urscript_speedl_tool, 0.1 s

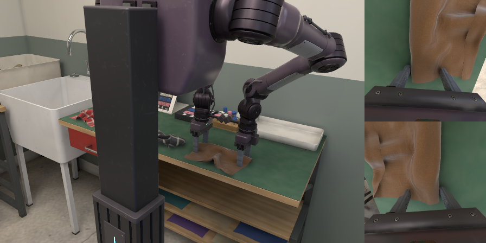R 253 571 1014, 0 100 0, 55 0 84, 68. L 91 571 1120, 0 100 0, -55 0 -84, 69. Base. Camera 1404, 1 38 92, 100 -2 0

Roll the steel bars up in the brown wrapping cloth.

speedl(in_tool([-0.002, 0.002, 0.001, -0.05, 0.00, 0.00]), a=5) # right
rq_move(115) # right
speedl(in_tool([0.001, -0.010, -0.001, -0.06, -0.01, 0.01]), a=5) # left
rq_move(114) # left
set_base([0.000, 0.000, 0.00])
